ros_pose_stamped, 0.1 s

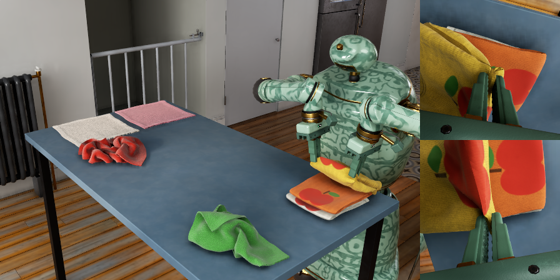R 532 122 927, -2 18 -98, 100 5 -1, 7. L 527 262 929, 0 -19 -98, 100 0 0, 8. Base. Camera 1631 912 1553, -59 -70 -40, -77 64 0
right_pose: {position: {x: 0.5322, y: 0.1222, z: 0.9272}, orientation: {x: -0.687, y: -0.721, z: -0.061, w: 0.069}}
right_gripper: {position: 0.0066}
left_pose: {position: {x: 0.5271, y: 0.2620, z: 0.9292}, orientation: {x: 0.705, y: 0.702, z: -0.068, w: 0.069}}
left_gripper: {position: 0.0075}
base: {forward: 0.0000, left: 0.0000, turn_left: 0.000}

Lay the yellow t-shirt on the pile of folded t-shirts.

right_pose: {position: {x: 0.5513, y: 0.1225, z: 0.9115}, orientation: {x: -0.687, y: -0.721, z: -0.063, w: 0.067}}
right_gripper: {position: 0.0057}
left_pose: {position: {x: 0.5452, y: 0.2627, z: 0.9134}, orientation: {x: 0.705, y: 0.702, z: -0.065, w: 0.071}}
left_gripper: {position: 0.0070}
